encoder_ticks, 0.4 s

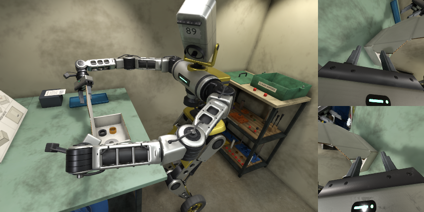R joints 86 34 -83 43 134 -84 -35, 593 -190 145, -1 77 -64, 65 -49 -59, 56. L joints 82 35 -75 45 128 -85 -32, 591 194 144, 1 -77 -64, -64 -50 59, 56. Torso joints 344. Base. Camera 530 660 599, -35 -78 -52, -93 37 7
3022,2435,1101,2534,3574,1092,1654,56,2984,2450,1189,2562,3505,1086,1687,56,344,0,0,2048

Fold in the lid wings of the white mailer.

3007,2499,1103,2678,3571,1152,1694,57,2962,2514,1194,2706,3502,1142,1737,56,346,0,0,2048
